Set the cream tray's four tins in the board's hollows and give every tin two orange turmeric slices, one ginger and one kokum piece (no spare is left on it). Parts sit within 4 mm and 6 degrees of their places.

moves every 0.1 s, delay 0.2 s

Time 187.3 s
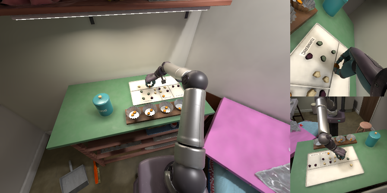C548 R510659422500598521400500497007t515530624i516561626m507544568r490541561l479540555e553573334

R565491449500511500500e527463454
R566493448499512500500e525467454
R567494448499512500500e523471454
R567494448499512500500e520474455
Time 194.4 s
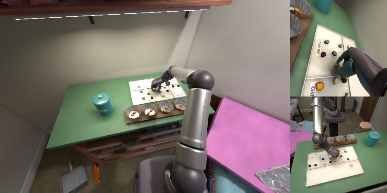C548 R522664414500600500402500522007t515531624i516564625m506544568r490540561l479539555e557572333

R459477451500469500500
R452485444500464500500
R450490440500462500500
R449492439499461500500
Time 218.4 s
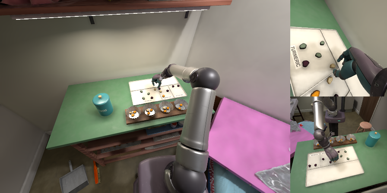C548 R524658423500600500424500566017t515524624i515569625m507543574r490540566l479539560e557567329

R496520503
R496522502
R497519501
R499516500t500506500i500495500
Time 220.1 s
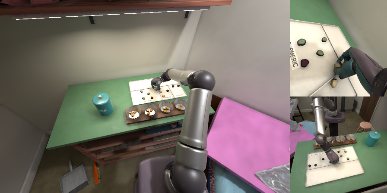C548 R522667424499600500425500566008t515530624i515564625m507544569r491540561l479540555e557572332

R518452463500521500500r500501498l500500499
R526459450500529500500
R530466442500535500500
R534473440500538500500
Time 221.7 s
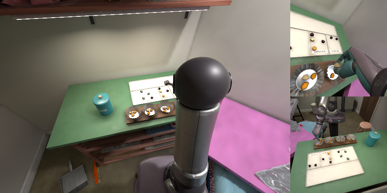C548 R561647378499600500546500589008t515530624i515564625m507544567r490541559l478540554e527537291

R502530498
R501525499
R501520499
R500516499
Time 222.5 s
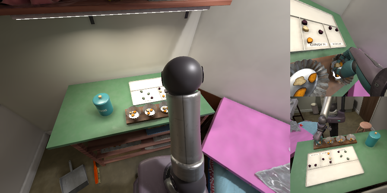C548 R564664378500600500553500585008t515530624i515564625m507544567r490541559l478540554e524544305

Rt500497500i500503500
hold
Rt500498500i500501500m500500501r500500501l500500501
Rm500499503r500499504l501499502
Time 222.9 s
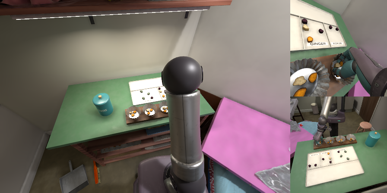C548 R564665378500600500553500585011t515528624i515566625m507544567r490541559l478540554e524544306

Rm500499504r500499505l501498503
Rr500499505l501498503
Ri500501500m499500502r500500502l500500502
Rm499500502r500500502l500500502
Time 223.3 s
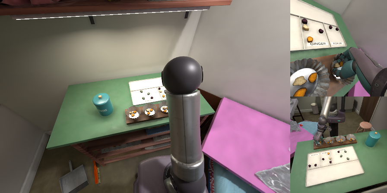C548 R564665378500600500553500585013t515527624i515567625m507543570r490540562l479539556e525544306

Rm500500502
Rm500501502
Rr500500501l500501501
R500497499m500501501
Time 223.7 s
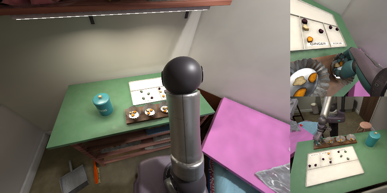C548 R564665378500600500553500585013t515526624i515568625m506542572r490540565l479538558e525544306

R500487499
R500475500t500497500i500502500
R496463501500499500500
R489458504500497500500
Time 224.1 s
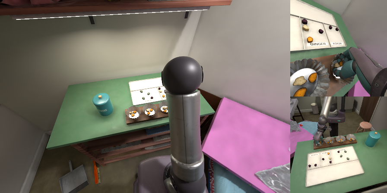C548 R564664377500600500553500585014t515526624i515568625m506543574r490540566l478539559e524544305

R473465510500492500500
R457476517500488500500
R443489523499484500500
R433498527500482500500
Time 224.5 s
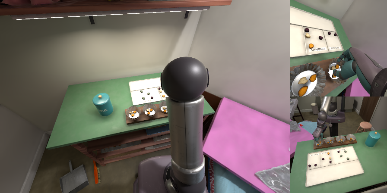C548 R560652379500600501550500586018t515524624i515570625m506543574r490540566l478539559e522539296

R429503528500480500500
R427506529500480500500
R429508528500480500500
R434511525500482501500
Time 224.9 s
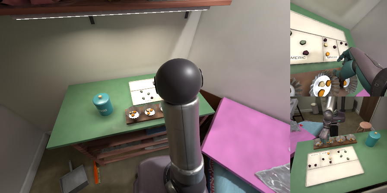C548 R541650387500600500533500594018t515523624i515570625m506543574r490540566l478539559e518540296

R449516519500486501500
R466519513501490501500
R482516507
hold
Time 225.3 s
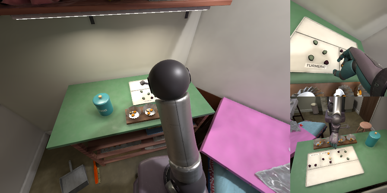C548 R521653395501600499515500599018t515523624i515570625m506543574r490540566l478539559e515544301

hold
hold
hold
hold
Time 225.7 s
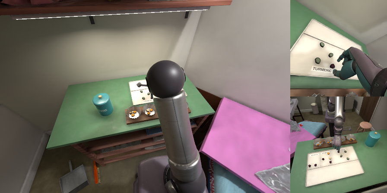C548 R514658398500600500508500600018t515523624i515570625m506543574r490540566l478539559e514546305

hold
hold
R502499499
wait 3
R501507501
R501515503
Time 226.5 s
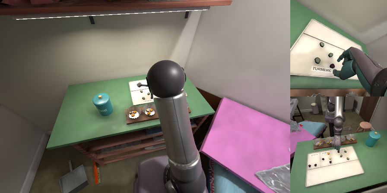C548 R515658398500600500509500600018t515523624i515570625m506543574r490540566l478539559e515546305

R501521504
R501522504
R501519502
R502516501500500500500t500506500i500495500
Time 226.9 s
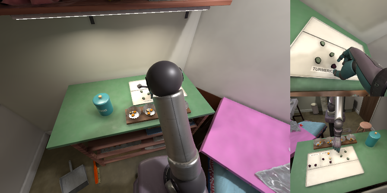C548 R515662399500600500508500600018t515523624i515570625m506543574r490540566l478539559e514548308

R501511500
R501507500t500505500i500495500
R500504499t500505500i500495500
Ri500495500
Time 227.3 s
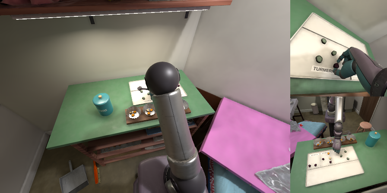C548 R515668399500600500508500600011t515528624i516566625m506543574r490540566l478539559e513551311

Rt500499500i500499500
Rt500504498i500495498m500500499r500500499l501500499
Rt501505498i501494498m500500497r500500497l501500497
Rt501506498i501494498
R501494499t500505499m500500497r500500497l500500497
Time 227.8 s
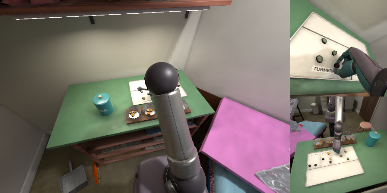C548 R515669400500600500508500600008t515530624i515563626m506544574r490540566l479539559e513552312

R501482499m500500497r500500497
R500469497500501500500m500500497r500500497l500501498
R496458492500502500500m500500497r500501498
R489457481500506500500
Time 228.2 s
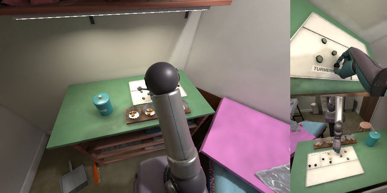C548 R515667399500600500508500600007t515531624i516562625m507544570r490540562l479539556e513551311

R479463468500511500500e469485452
R471473455500515500500m500500499r500501499l500500499e459490445
R465481447500518500500e456494440
R462487442500520500500e455500437
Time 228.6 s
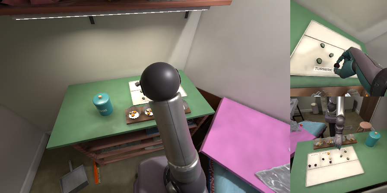C548 R511655395500600500514500599007t515531624i516562625m507544567r490541560l479540554e509545300

R460489439500522500500e457505434
R460491437500522500500e462508433
R460493438500522499500e468511436
R464499443500520499500
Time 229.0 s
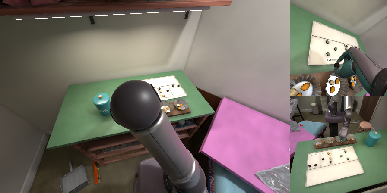C548 R499650377500600500534500594007t515531624i516562625m507544566r490542559l478540554e495544280

R471509455500516500500
R481519468500511500500
R490527482500507500500
R496530491
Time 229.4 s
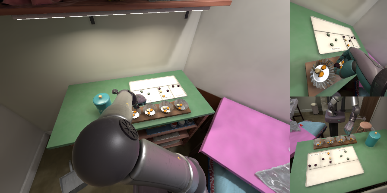C548 R487649359500600500554500584007t515531624i516562625m507544566r490542559l478540553e486548262

R499529497
R500526499
R501521499
R501516499
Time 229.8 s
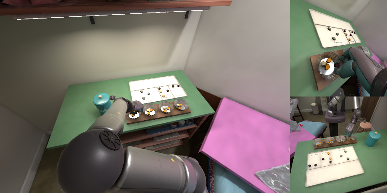C548 R485657355500600500559500581007t515531624i516562625m507544566r490542559l478540553e480553260

R501511499
R501507499t500503499i500497499
R501504499t500501500i500499500
Rt500498500i500502500
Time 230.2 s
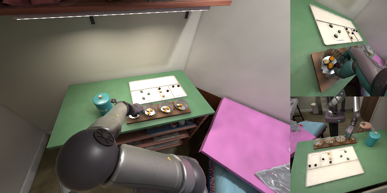C548 R485664355500600500559500581007t515531624i516562625m507544566r490542559l478540553e476556262

Rt500498500i500502500
hold
Rt500499500i500501500
Rt500499500i500501500m500500502r500500502l500500502
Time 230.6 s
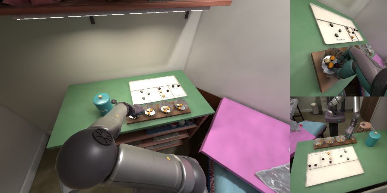C548 R485665354500600500559500581010t515529624i515564625m507544566r490542559l478540553e476557262

Ri500502500m500501504r500500503l500500503
Rt500499500r499500503l500500503
Rm499501503
Rr500500502l500500502
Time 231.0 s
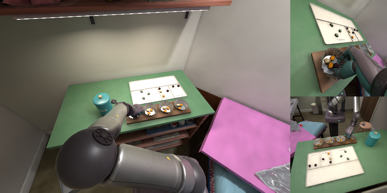C548 R485665354500600500559500581012t515528624i516566625m507544568r490541561l478540555e476557262

Rm500500502r500500502
Rm500500502
R501497500r500499501
R501495500m500500502r500499501l501499501
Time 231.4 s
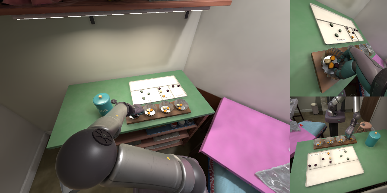C548 R485665354500600500559500581013t515527624i516567625m506545571r490541564l478540558e476557262

R500492500
R500491499t500502500i499498500m500499501r500499501l501499501
R498491500t501504500i500497500m500499501
R495493500i500496500
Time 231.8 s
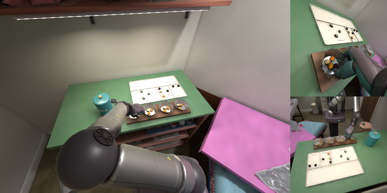C548 R485664355500600500559500581013t514527624i516567625m506544574r490540565l479539559e476556262

R493495501t500503500i500496500
R491497502t500503500i500496500
R491499502i500496500
R491501502t500503500i500496500
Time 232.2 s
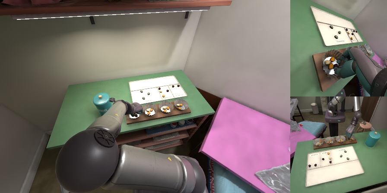C548 R483662355500600500559500581006t515532624i515563625m506543574r490540566l479539559e477556261

R493503501t500503500i501496500
R496504500t500503500i501496500
R498503500t500503500i501496500
Rt500503500i500496500
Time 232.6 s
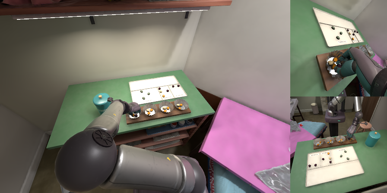C548 R480662356500600500559500581000t515535624i516558625m506543574r490540566l479539559e476557262

Rt500499500i500496500
Rt500499500
Rt500504499i501496498m500500499r500501499l500500499
Rt499504501i500498500m500501500r500501500l500500501
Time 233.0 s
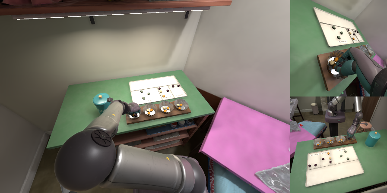C548 R479663356500600500559500581000t515537624i516553626m506543574r490540566l479539559e475558262

Rm500501500l500500501
Rt500504500m500500501r500500501
Rt501505498i501495498m500499500r500499500l500500499
R501500499t501507497i501492497m500499497r500500497l500500497
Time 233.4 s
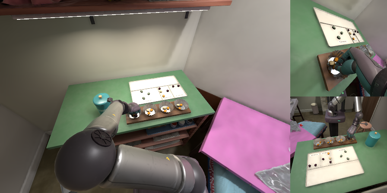C548 R479663356500600500559500581000t515539625i516552626m506544574r490541566l479539560e475558262

R501501499t501506498i501494498l501500497
R501502499m500500497r500500497l501500497
Rm500500497r500500497l500501498
R501501500t500505498i501495498r500501498
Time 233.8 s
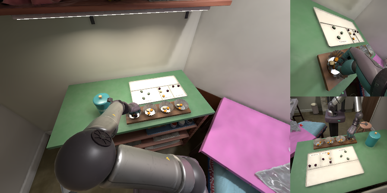C548 R479663356500600500559500581000t515540624i517551625m506543572r490540564l479539558e475558262

R501501500m500501498l500501499
R501501499r500501499
R501501499t501504499i501496499m500500499
R501502499t501505499i501495499
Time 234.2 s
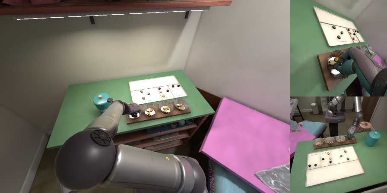C548 R479664356500600500559500581000t515540624i517551625m506544569r490541561l478540555e475558262

hold
R501499500t501506498i501494498r500500499l500500499
Rt501507498i501493498m500500499
hold
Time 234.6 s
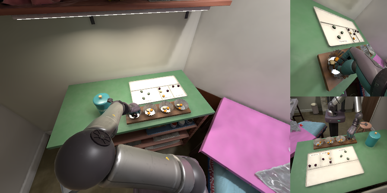C548 R479664356500600500559500581000t515540624i517551626m506544568r490541561l479540555e475558262

Rr500500499
R501500499t500506498i500495498
Rr499500500
Rt501504499i500498499m500500502r500500502l501500501
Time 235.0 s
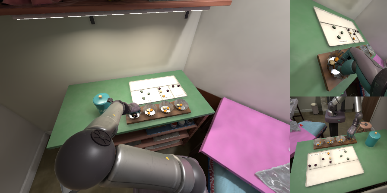C548 R479664356500600500559500581000t515540625i517550625m506544567r490541559l478540554e475558262

Ri500500501m500500504r500499504l501499503
Rt501504499i500501500m500500504r500499504l501499503
Rt501507498i501496499m500500503
R500500498t501507498m500500499r500501500
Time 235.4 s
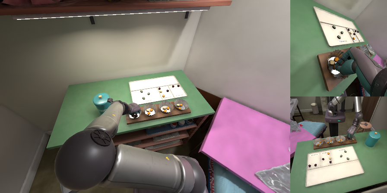C548 R479664356500600500559500581000t514539625i517550625m506544569r490541561l479540555e475558262

R500499496500499500500t501508498i501493498m500500497r500501498l500501498
R499499494r500500497
R499499492i501493498m500500497r500500497l500500498
R499500493r500501498l500500498
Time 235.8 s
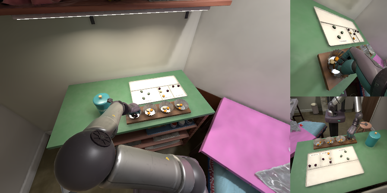C548 R479664355500600500559500581000t515541624i517552626m506544569r490541562l479540556e475558262

hold
R500497497t501507498
R501494499
R501493499
